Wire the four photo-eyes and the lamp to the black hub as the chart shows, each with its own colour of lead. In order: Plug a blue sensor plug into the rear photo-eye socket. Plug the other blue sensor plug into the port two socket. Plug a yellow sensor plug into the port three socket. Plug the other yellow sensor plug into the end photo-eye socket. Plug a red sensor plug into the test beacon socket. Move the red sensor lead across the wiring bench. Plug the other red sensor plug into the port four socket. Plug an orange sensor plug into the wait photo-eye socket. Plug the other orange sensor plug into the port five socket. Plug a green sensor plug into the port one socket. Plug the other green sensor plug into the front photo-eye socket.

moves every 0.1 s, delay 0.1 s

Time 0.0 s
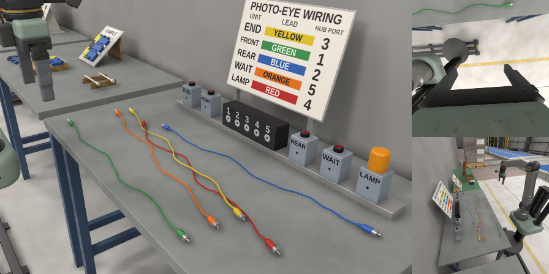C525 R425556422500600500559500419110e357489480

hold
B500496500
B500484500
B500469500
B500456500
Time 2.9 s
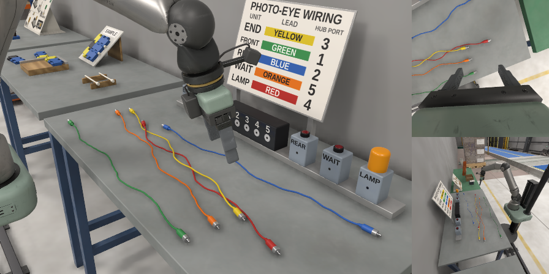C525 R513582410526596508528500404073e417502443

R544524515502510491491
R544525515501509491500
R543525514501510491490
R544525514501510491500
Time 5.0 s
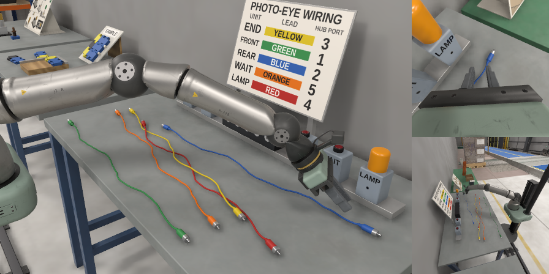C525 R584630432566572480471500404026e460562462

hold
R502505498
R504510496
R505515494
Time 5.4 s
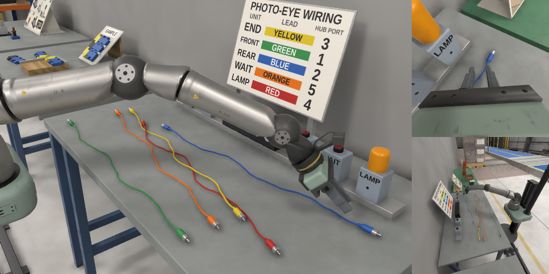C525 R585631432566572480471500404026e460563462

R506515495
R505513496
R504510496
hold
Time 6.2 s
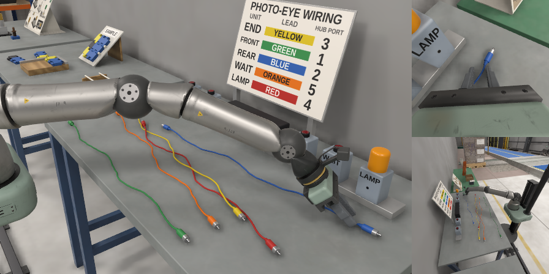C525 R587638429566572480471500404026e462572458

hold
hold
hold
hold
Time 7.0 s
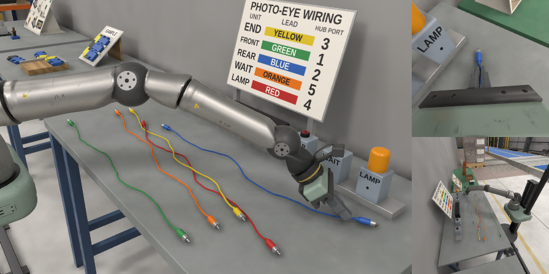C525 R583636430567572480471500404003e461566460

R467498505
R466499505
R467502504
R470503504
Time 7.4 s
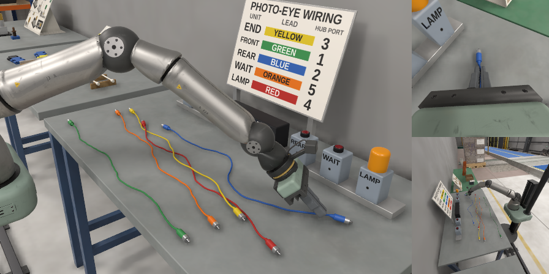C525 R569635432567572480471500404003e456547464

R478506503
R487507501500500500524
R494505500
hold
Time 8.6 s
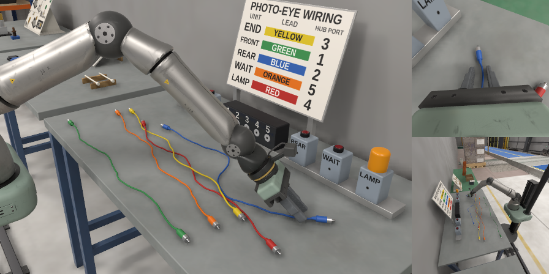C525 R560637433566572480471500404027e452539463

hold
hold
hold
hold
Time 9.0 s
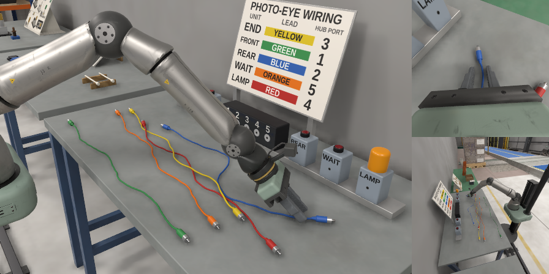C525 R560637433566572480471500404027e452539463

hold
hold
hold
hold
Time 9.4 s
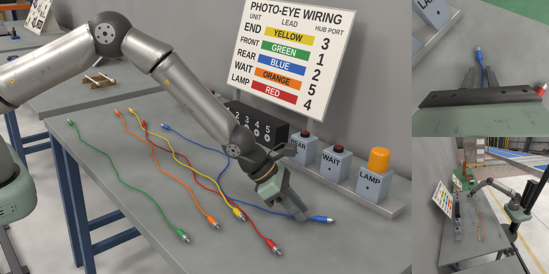C525 R560637433566572480471500404027e452539463

R505492499501499502500
R510484497502498505500
R512483496502496510500
R511487498503495513500
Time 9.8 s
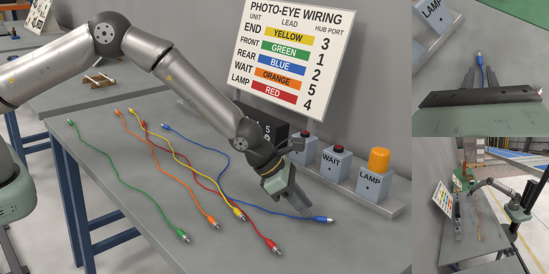C525 R563633432563576483473500404027e452539462

R509491498503494514500
R508494498503494513500
R511497497502496510500
R512499497501498507500
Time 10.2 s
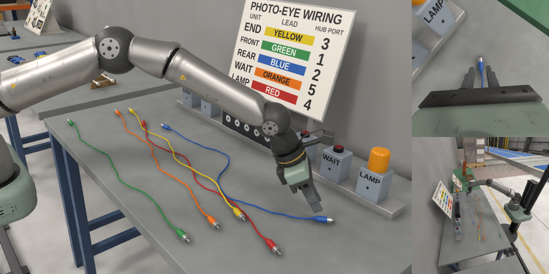C525 R567629431547588491482500402027e456546457

R507500498501499504500
hold
hold
hold
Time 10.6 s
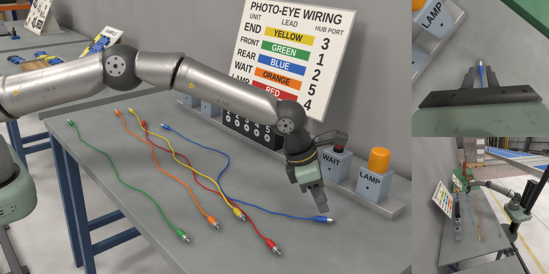C525 R569629430543590493483500402027e459554453

R501506500
R503512500500501500500
R504516499500503500500
R504517499500503499500
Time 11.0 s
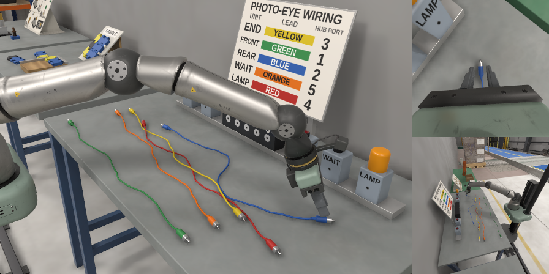C525 R570632430543590492481500402027e459557453

R504515500500502499500
R503511500500502500500
R501506500
hold
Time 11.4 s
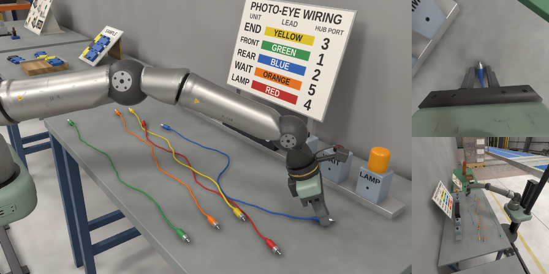C525 R572638430543590491478500402027e461563453

hold
R500500500500500500473
hold
hold
hold
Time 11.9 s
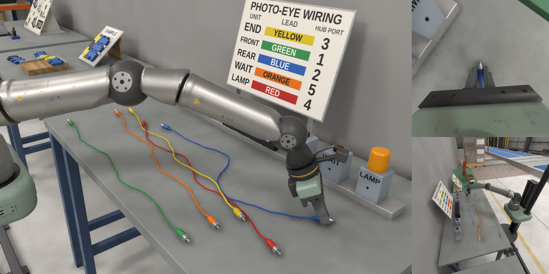C525 R572638430543590491478500403014e461563453

hold
hold
hold
hold
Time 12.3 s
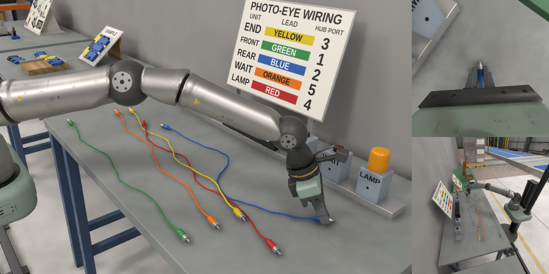C525 R572638430543590491478500403014e461563453

hold
hold
hold
R500489500500498500500
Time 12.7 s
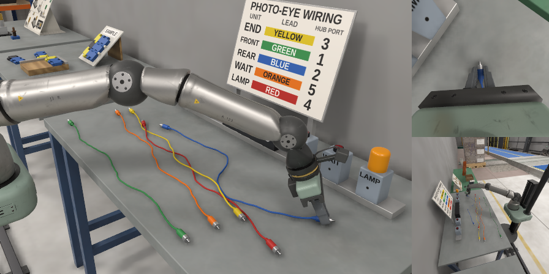C525 R572638430543590491478500403014e461563453

R500476501500495500500
R499463504500492500500
R497458509500489500500
R491464522500486500500e489467508
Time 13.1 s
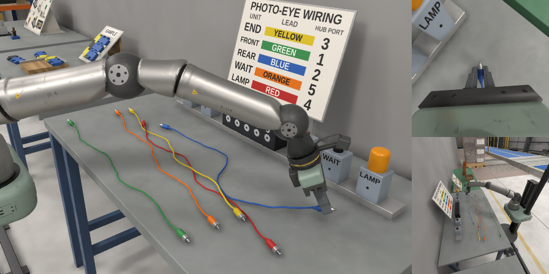C525 R572629431543590494485500401014e459557452

R485476535500483500500
R482486544500481501500
R479492546500481501500
R479498549500482500500
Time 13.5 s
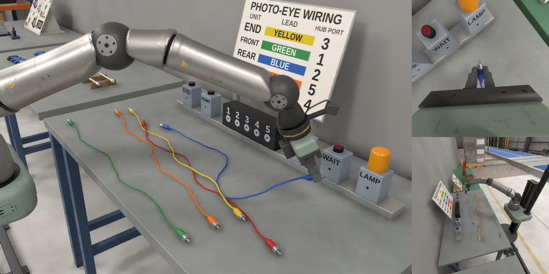C525 R566617445544590505510500401014e454542457

R479501551500482500500
R482504549500482501500
R486507548500482501500
R495514543501483500500
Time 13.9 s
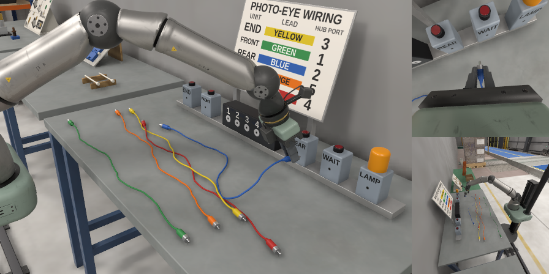C525 R557617467541590516538500407014e449533462

R504520535501486500500
R510520522500490500500
R511515513500494500500
R506508505
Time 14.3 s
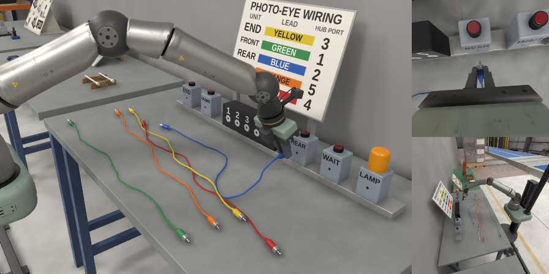C525 R558625483536590525557500418014e452540464

R502502501
R500499500
hold
hold
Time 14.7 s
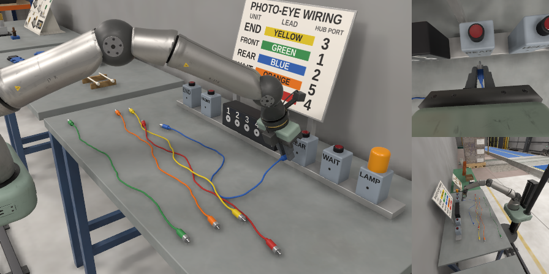C525 R560626484535590526559500419014e454544464

hold
hold
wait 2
R504500503
R507500505
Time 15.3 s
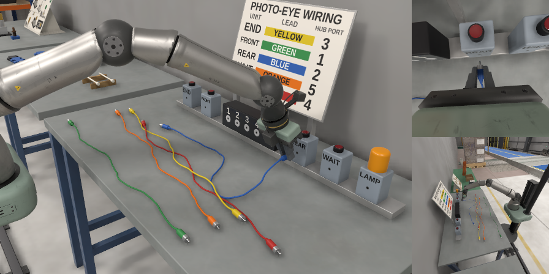C525 R560627484535590526559500419014e454544464

R508501506
R508500506
R507500506
R508500506
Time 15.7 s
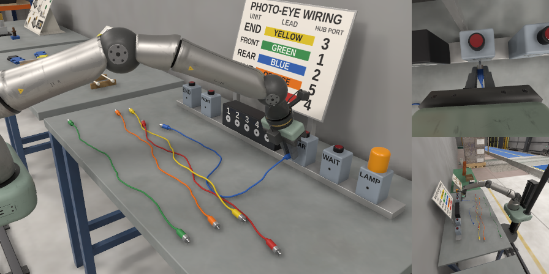C525 R563627486535590526559500419014e456549465

R508500506
R508500506
hold
hold
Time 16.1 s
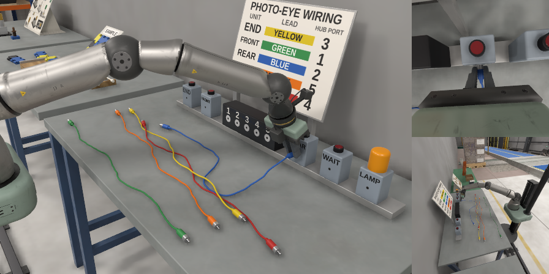C525 R565627488534591525559500419014e457553466

hold
hold
R502500501
R500501500
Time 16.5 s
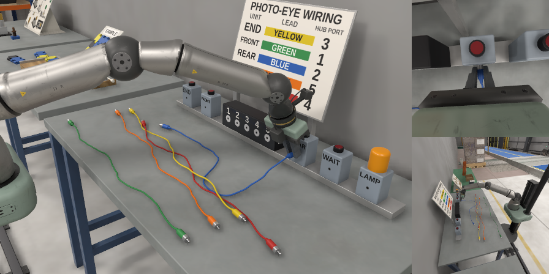C525 R565627488534591525559500419014e457553466

R499501499
hold
hold
R499500500500500500513
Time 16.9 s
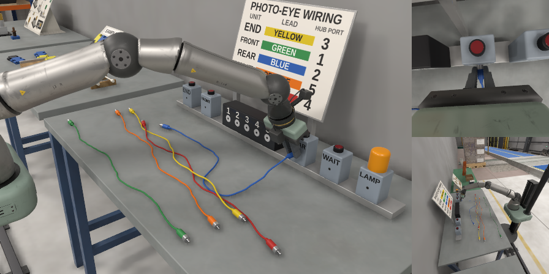C525 R565627488536590526559500419014e457551466

hold
hold
hold
R500499499500499500500
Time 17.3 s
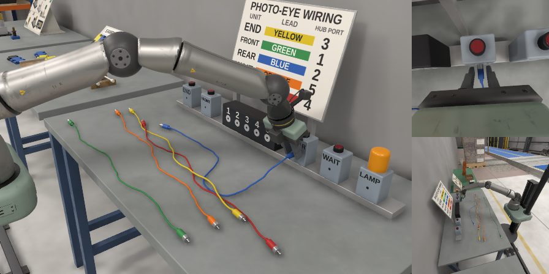C525 R565627488536590526559500419027e457550466

R498494498500496501500
R495488497500492501500
R491482497499487500500
R486480499499484500500
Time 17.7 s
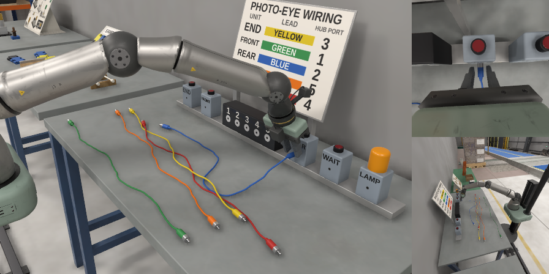C525 R564624487533590528564500423027e456549464

R480483507499482501500
R473488516499481501500
R469492522499481501500
R466494525499481501500
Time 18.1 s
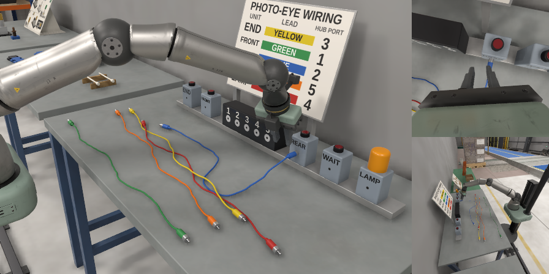C525 R555617490524591534582500443027e453541461

R464496528499481501500e487479508
R462497530499481501500
R461499531499481501500
R461499531499482501500
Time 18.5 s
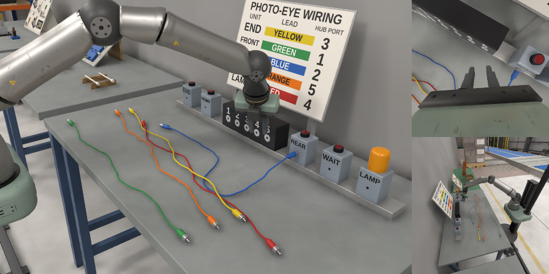C525 R539615503513591538595500469027e447532464

R460499533499481501500
R460500534499481500500
R460501533499481500500
R459501534499481501500
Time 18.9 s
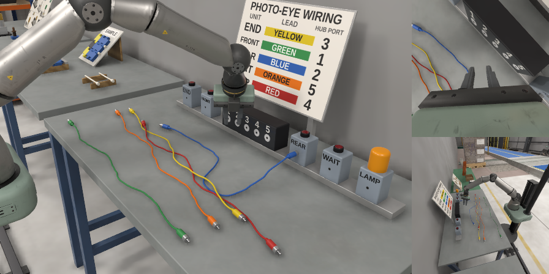C525 R521614517501592539600499498027e442525468

R460501533499482500500
R460502533499482500500
R460502533499481500500
R461503533499481500500
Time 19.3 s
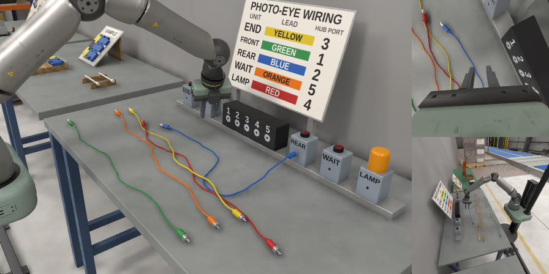C525 R503615533490593536596499527027e438521473

R461504532499481500500
R461505530499481500500
R463508530499482500500e493501519
R465511529500482500500
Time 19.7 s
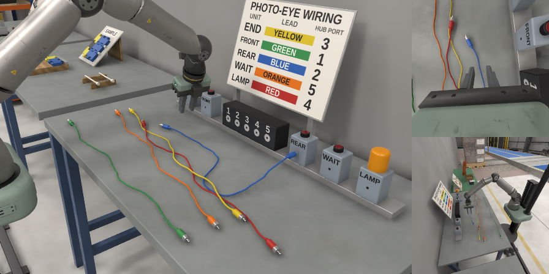C525 R486617547481593530584500554027e435520480

R470517524500482500500
R476523518499484499500
R483522512499488499500
R489517508500492500500
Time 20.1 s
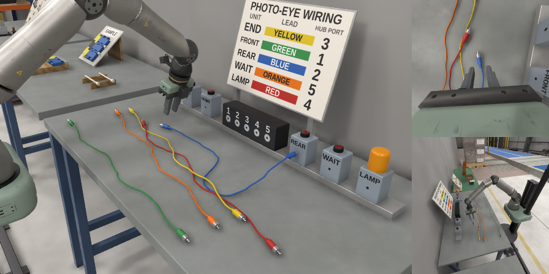C525 R473624558474594523567500575027e434523488

R495509503500495500500
hold
hold
hold
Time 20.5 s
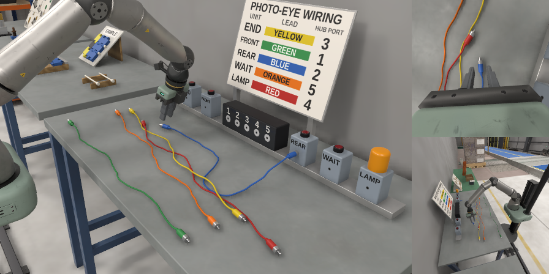C525 R470629560473594520560500580027e435526490

R499505501
R497511502
R496516502500499500500
R496518502
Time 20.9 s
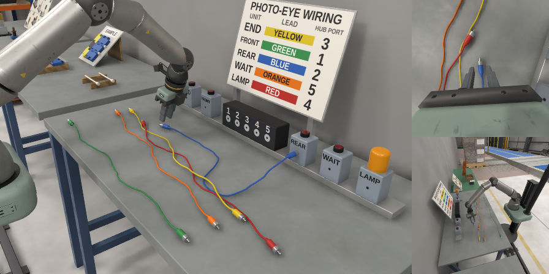C525 R469631561473594520560500580027e436527491

R496516502500499500500
R497511501
R499506501
hold
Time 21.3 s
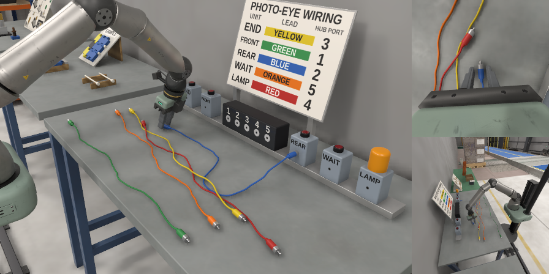C525 R467638562472594520559500581027e437530492

R500500500
R500500499500500500473
R500500500
hold
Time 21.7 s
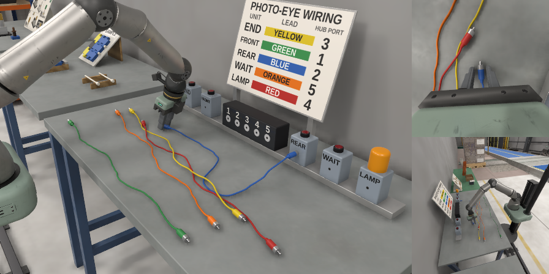C525 R467639562472594520559500581022e438531493

hold
hold
hold
R500491500500504500500
R501480500500508500500
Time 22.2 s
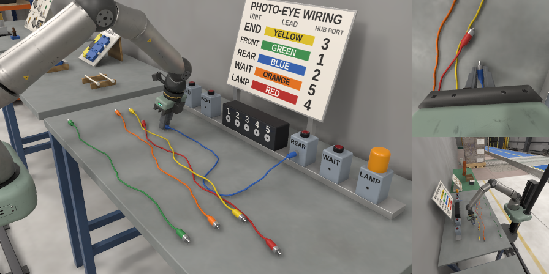C525 R467638562472594520560500580014e438531493

R501471500500512500500
R502467500500515500500
R506470497500516500500
R511477494500517500500
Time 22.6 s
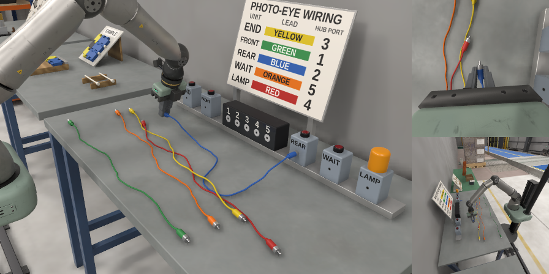C525 R468625562477594526574500567014e432522490

R515485492500518500500
R516489491500517500500
R517492489500517500500
R518494488500518500500
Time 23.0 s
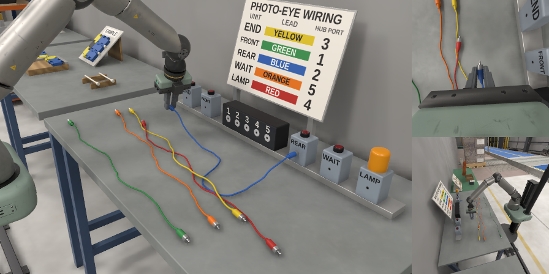C525 R475619558485594531590500544014e429517486

R519495488500518500500
R520496488500517500500
R520498487500517500500
R521499487500518500500
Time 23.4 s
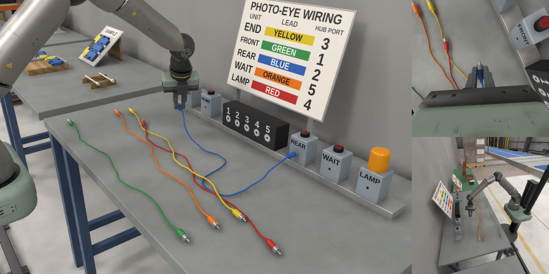C525 R483617552494594534598500518014e427514484

R521499486500518500500
R521500486500517500500
R521500486500517500500
R522501486500518499500
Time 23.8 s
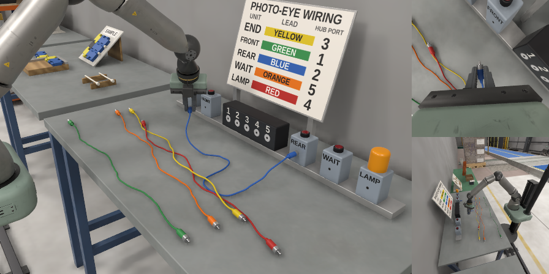C525 R493616546503594534600500491014e427514483

R521501486500518499500
R521501487500517500500
R521502488500517500500
R521502488500518500500
